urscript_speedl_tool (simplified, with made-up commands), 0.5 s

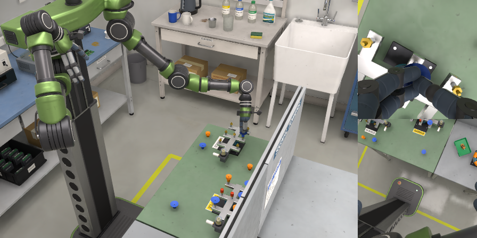R -368 680 1214, 39 92 5, 1 5 -100, 126, tips 0 -75 146, 12 74 147, -12 74 147. L 300 1294 1588, 0 100 0, -6 0 -100, 0, tips 0 4 144, 12 -5 146, -12 -4 146. Base. Camera 2285, -2 61 80, 100 3 0

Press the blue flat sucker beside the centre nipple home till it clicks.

right: speedl(in_tool([-0.003, 0.001, -0.001, 0.00, 0.00, 0.00]), a=5)
right: rq_move(0)
right: set_thumb([0.000, 0.000, 0.000])
right: set_index([0.000, 0.000, 0.000])
right: set_middle([0.000, 0.000, 0.000])
left: speedl(in_tool([-0.002, -0.001, 0.026, 0.00, 0.00, 0.00]), a=5)
left: rq_move(255)
left: set_thumb([0.000, -0.044, -0.028])
left: set_index([0.000, 0.036, -0.019])
left: set_middle([0.000, 0.035, -0.019])
set_base([0.000, 0.000, 0.000])
